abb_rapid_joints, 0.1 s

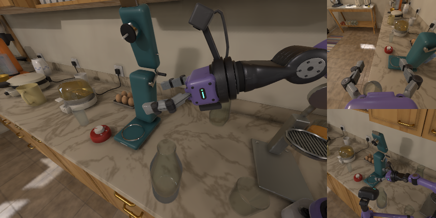R joints -43 -7 116 -9 4 -4, 289 319 306, 57 73 -38, 79 -61 2, 82. Camera 83 371 423, 77 -27 -58, -33 -94 0
MoveAbsJ [-42.7,-7.5,115.7,-8.5,4.4,-4.4], vmax, fine, tool0;
g_MoveTo 82.0;

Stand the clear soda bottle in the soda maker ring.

MoveAbsJ [-43.6,-8.3,120.0,-9.9,4.3,-5.0], vmax, fine, tool0;
